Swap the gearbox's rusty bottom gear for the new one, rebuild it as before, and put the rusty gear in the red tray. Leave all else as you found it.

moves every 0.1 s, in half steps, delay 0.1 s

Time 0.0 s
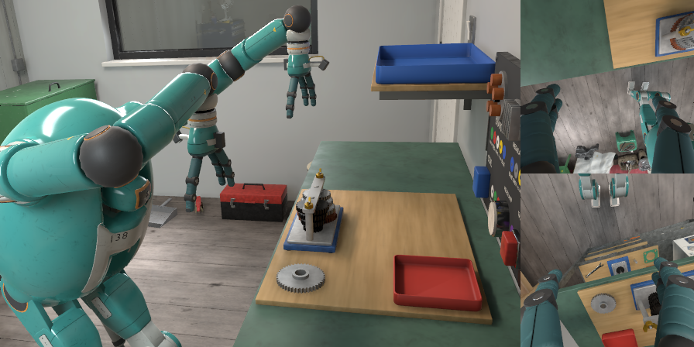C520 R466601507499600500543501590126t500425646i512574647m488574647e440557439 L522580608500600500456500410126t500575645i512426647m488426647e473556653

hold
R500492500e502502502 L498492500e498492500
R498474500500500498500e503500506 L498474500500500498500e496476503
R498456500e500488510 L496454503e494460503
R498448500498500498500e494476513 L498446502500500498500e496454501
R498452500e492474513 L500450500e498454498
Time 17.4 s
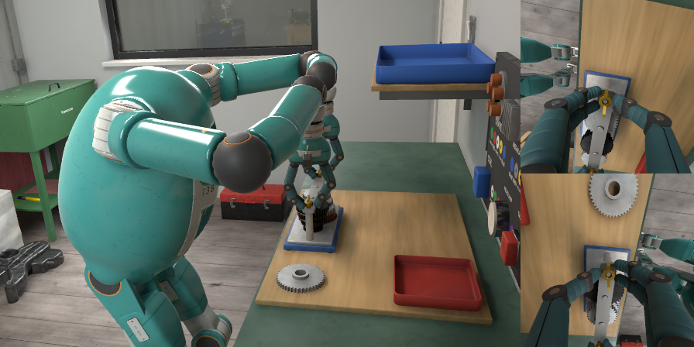C520 R519610510498600500400498507015t500484645i512516647m488516647e489564443 L531610556498600500599502489014t500515645i512486647m488483647e534557630

Rt500499500i500495500m500495500 Lt500501500i500502500m500500499
Ri500495500m500501500 Lt500496498i500504498m500506498
Ri500495500m500501500 Lt500492496i500507497m500509497
Ri500495500 Lt500489495i500509496m500511497
Rt500504499i500497499m500497499
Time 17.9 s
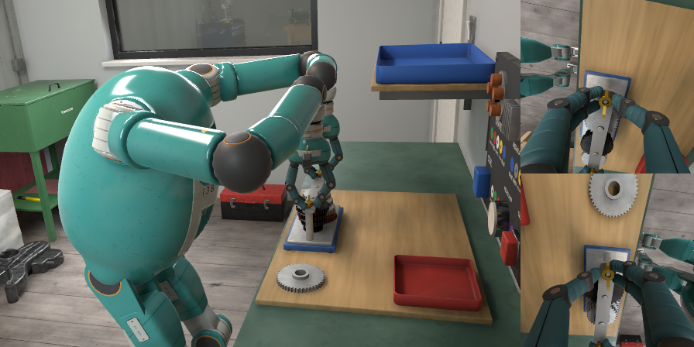C520 R519610510498600500400498507012t500483646i512511647m488515647e489564443 L531610556498600500599502489012t500514645i512487647m488483647e534557631

Rt500509497i500494497m500493498 Lt500490496
Rt500510496i500494496m500492497
Rt500507497i500495497m500495498
Ri500495498m500494498
R500496500t500506498 L502496500
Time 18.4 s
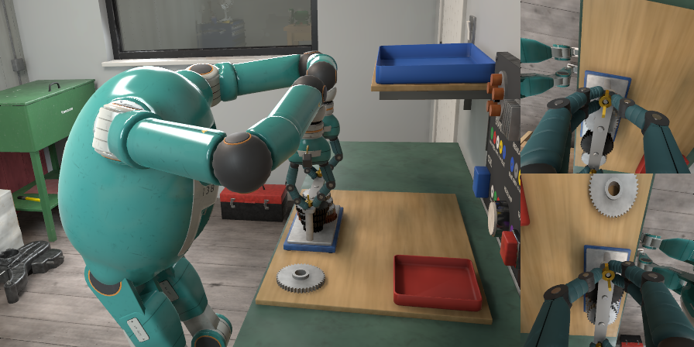C520 R519610509498600500400498507008t500485645i512509646m488513646e489564443 L531610556497600500599503489011t500513645i512487647m488484647e534557631

R500486500 L502484500
R500474500 L500468500
R497460495t500507498m500493498 L494458512500502500500t500493497i500504499m500508497
R489452488500504500500e487454489 L490460529500506500500t500494498i500502500m500507498
R471464470500512500500t500508497i500494498e464448467 L482480557500512500500
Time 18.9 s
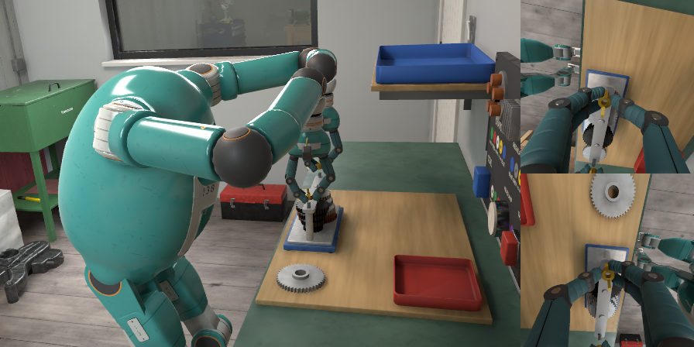C520 R519605509498600500400498507008t500485645i512509646m488513646e489561443 L531604557498600500599502488008t500512644i512489646m488485647e533554631

R454490451500518500500m500493497e446470451 L476508577500516500500i500503499
R451522447500518500500t500509497m500492497e441498448 L479550562500512500500m500507497
R461550455500516502500 L489584533500508500500
R480574474 L497602513
R494594491t500509496i500494498 L499608504e499552506
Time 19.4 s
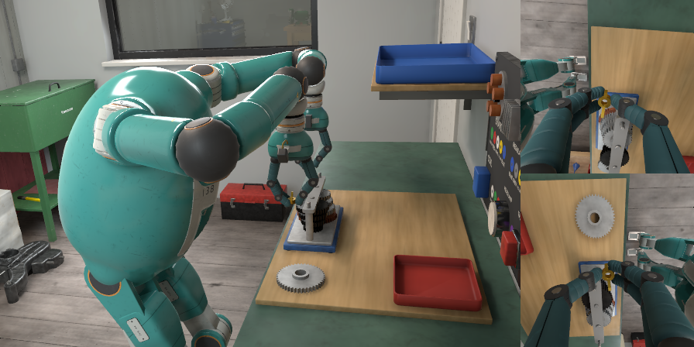C520 R509606498498600501402498521008t500485645i512509646m488513646e476556432 L526611572498600500598502478008t500512645i512489646m488485647e529557646

R500600500 L500594500
R500596500t500510496i500493498m500491497 L500576500t500492497i500504498m500508497
R500578500e498552500 L500552500t500491496i500505498m500509497
R500558500i500493497 L500532500t500494498i500503499m500507498
R500540500 L500516500
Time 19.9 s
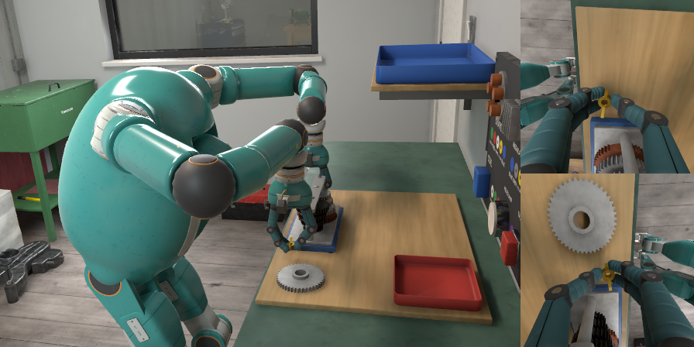C520 R508630497497600501402497522008t500486645i512508647m488513647e475570430 L526634572498600500597502478008t500512645i512489646m488485647e528569646

R500528500 Lt500494498
R502516500 Lt500492497i500504499m500508498
Lt500491496i500505498m500509497
hold
hold
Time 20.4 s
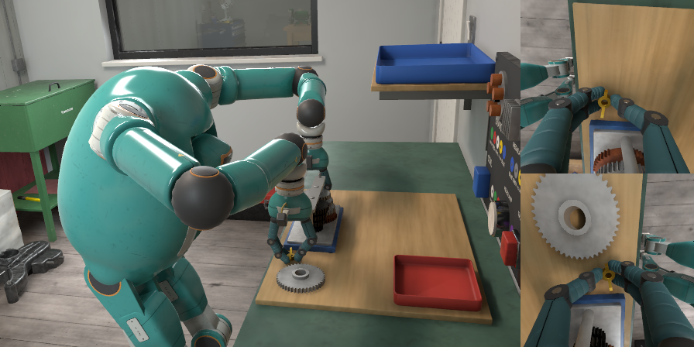C520 R508635497498600501402498521007t500486645i512508646m488513646e475573431 L526635572498600500597502478008t500512645i512489646m488485647e528570646

R502504500t500504499i500497499m500495499 L500502500t500495498i500503499m500505499
R502498500t500499500i500499500m500499500 L500498500t500500501i500500501m500500501
Rt500498500i500501500m500501500 Lt500502500i500498500m500498500
R500494500t500498500i500503500m500503500 L500492500t500503500i500497500m500497500
R500472500t500497500i500504500m500504500 L500470500t500504500i500496500m500496500
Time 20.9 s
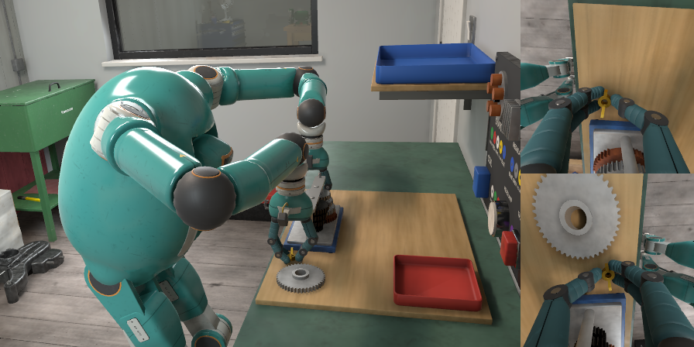C520 R508635497497600501402497522011t500484645i512510647m488514647e475573430 L526635572498600500597502478011t500513645i512488646m488483647e528570647

R500444500t500492500i500512500m500508500 L502444498t500508500i500490500m500493500
R500422500t500490500i500515500m500510500 L500420500t500516501i500483500m500485500
R498408500i500512500 L500404500t500523501i500477500m500479500
R501400504 L509402502t500527500i500474500m500475500e498442498
R505402511500500500500 L519412504t500524500i500476500m500477500e496448499
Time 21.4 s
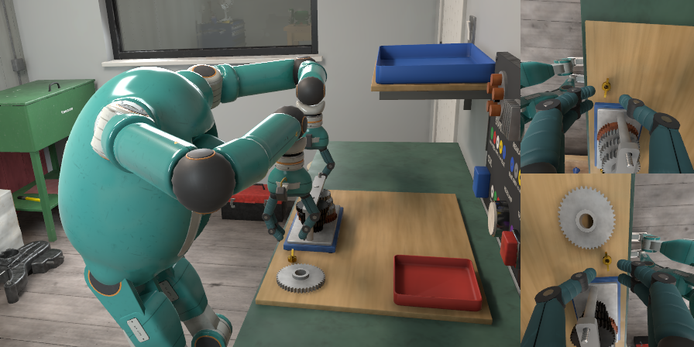C520 R508619497498600501402498522032t500474645i512524647m488524647e475565430 L526618572498600500597502478043t500530646i512471647m488468647e528561647

R512412528 L536442506m500486499
R521424549 L545472508
R532450571 L532492507
R540472585
R541490589e567490579 L502500500i500499500
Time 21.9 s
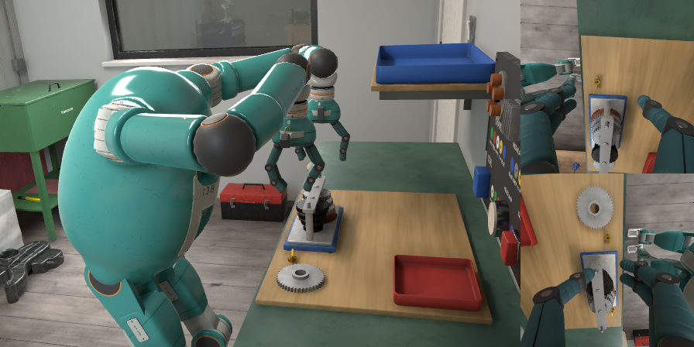C520 R512597507498600501402498522035t500473645i512526647m488526647e485554439 L534604574498600500597502478089t500553646i512448647m488447647e528554647

R539500590e559492579
R535514580
R531532565
R519554539
R507572515
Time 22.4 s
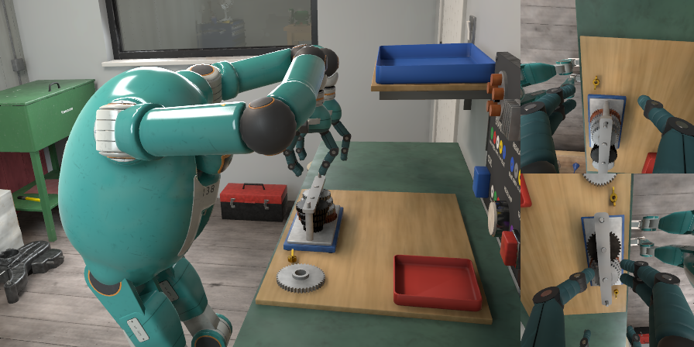C520 R522599529498600500402498522036t500473645i512526647m488526647e501554460 L534604574498600500597502478089t500553646i512447647m488447646e528554647

R500564502
R500546498
R500524500
hold
hold
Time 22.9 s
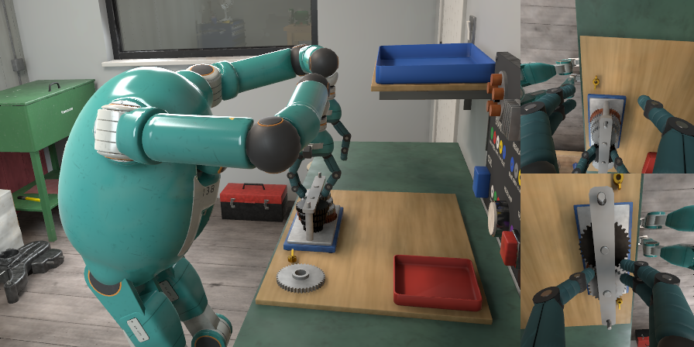C520 R523613531498600501402498522036t500473645i512526647m488526647e501563460 L534604574498600500597502478089t500553646i512447647m488447646e528554647

hold
R502502498t500508501i500491500m500491500
Rt500511501i500488500m500488500
R500502500t500503500i500499500m500498500
Rt500508497i500494498m500494498
Rt500520490i500485493m500485493
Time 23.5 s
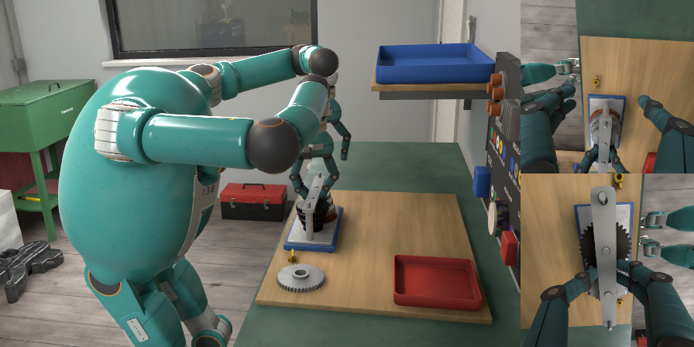C520 R523613531498600501402498522024t500479646i512520647m488520647e501563460 L534604574498600500597502478089t500553646i512447647m488447646e528554647

Rt500530484i500476490m500476489
Rt500530484i500477490m500476489
R500496500t500530484i500476490m500475489
R500484500
R498472500
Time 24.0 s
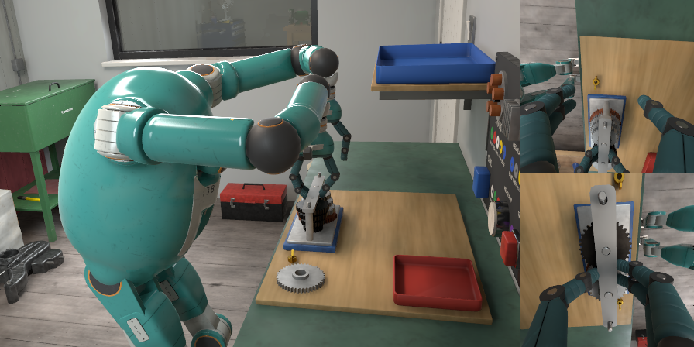C520 R523613531498600501402498522019t500481644i512518646m488518646e501563460 L534604574498600500597502478089t500553646i512447647m488447646e528554647

R500464500
R503466495
R514476478
R529490456 L499500496
R544498433500502500500e478494464 L493500471
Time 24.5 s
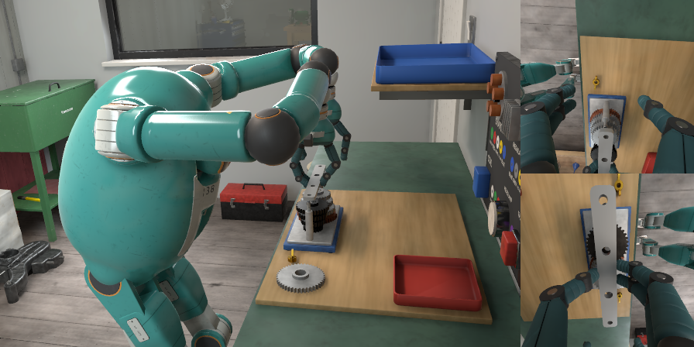C520 R525606529498600501402498522019t500482644i512518646m488518646e501559459 L534604574498600500597502478089t500553646i512447647m488447646e528554647

R555498418e474494459 L487500441
R558498411e475496461 L481500416
R559502409 L477502401
R560498411 L476498395
R558500411500502500500 L474500393
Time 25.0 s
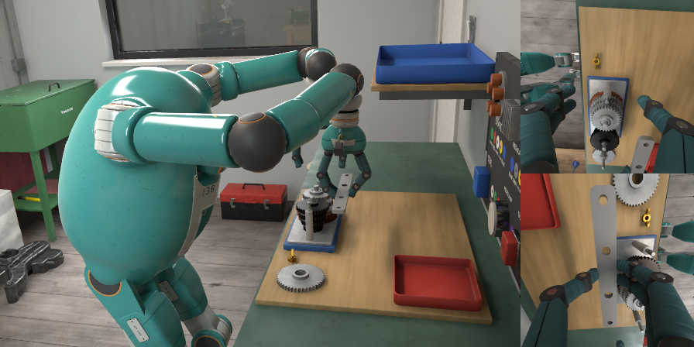C520 R541605505498600501403498523019t500482644i512518646m488518646e494558448 L530604554498600501597502478089t500553646i512447647m488447646e535555624

R558500413 L474502395
R560500411498502498500 L477504397
R558500413 L480522410
R558500413 L484544428
R559504415500502498500 L491568461
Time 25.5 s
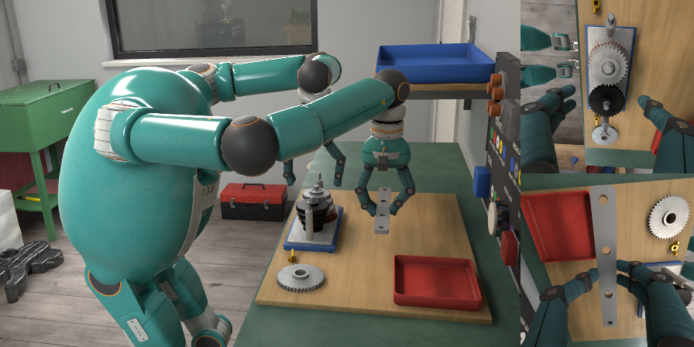C520 R555606484498600501403497524019t500482644i512518646m488518646e492558447 L524606529498600501597502478089t500553646i512447647m488447646e535555602

R555516418 L497584486
R543548437 L500576500
R528576461e511528514 L500554502
R513590483e506536507 L498528500
R503584497e500538500 L500508500
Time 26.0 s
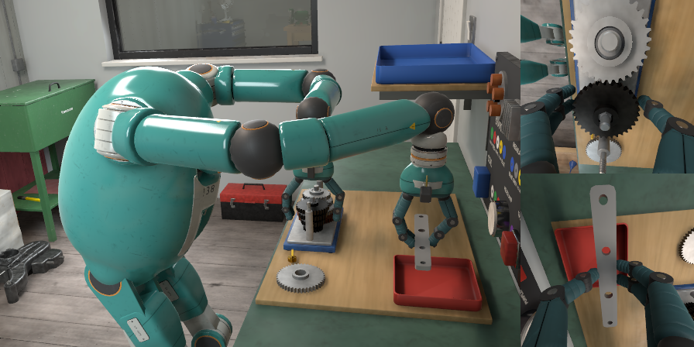C520 R568615465498600501403497525019t500482644i512518646m488518646e496562451 L523625524498600500597502478089t500553646i512447647m488447646e535566597

R500568500
R500544500
R500518502
hold
R500498500
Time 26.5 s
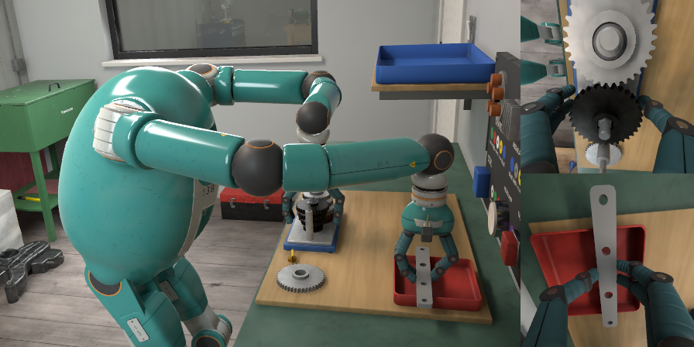C520 R568631464498600501403498525019t500482644i512518646m488518646e496569451 L523626524498600500597502478089t500553646i512447647m488447646e535566597

hold
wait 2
Rt500516494i500487496m500487496 L500498500t500492500i500508500m500509500
R500498500t500501500i500499500m500499500 Lt500488500i500511500m500513500
R500496500t500499500i500501500m500501500 L500498500i500511499m500512500
R500496500t500498500i500502500m500502500 Li500512499m500512500
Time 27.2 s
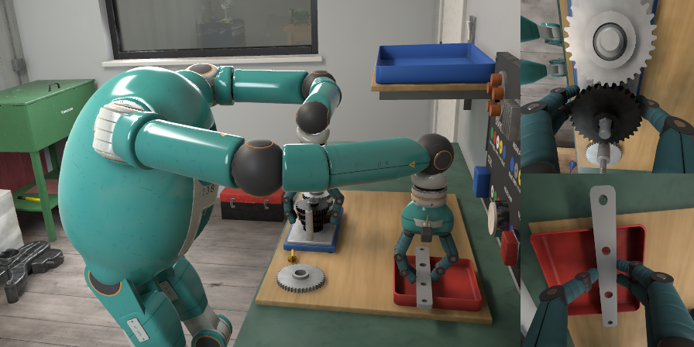C520 R568630464498600501403498525022t500480645i512519646m488519647e496569451 L523625524498600500597502478072t500545646i512455647m488456646e535566597

R500486500t500497499i500503499m500503499 Lt500497499i500512500m500512500
R500476500t500492500i500508500m500508500 Lt500496499i500512500m500512500
R500466502t500483500i500516500m500516500 Lt500491500i500512501m500512500
R498466502t500477501i500523501m500523501 Lt500488500i500512500m500499500
R500478500t500480500i500521500m500521500 Lt500488500i500499500m500498500
